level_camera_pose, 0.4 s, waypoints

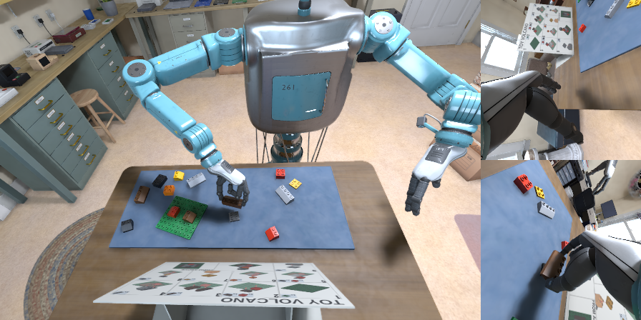R -79 612 398, -11 94 -34, 94 0 -34, 39, tips 15 11 124, 15 84 125, 7 44 63. L 420 529 327, 20 94 -28, 81 0 58, 96, tips 15 12 123, 21 -106 124, 4 -106 125. Base. Camera 685, -6 73 68, 100 9 0
R480653349489594466594500466039t500500500i500500500m500500500 L605632332520594472581500558096t500500500i500500500m500500500 B500500500

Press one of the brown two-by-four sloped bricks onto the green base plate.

R453654352487593466594500465023t501514499i501487499
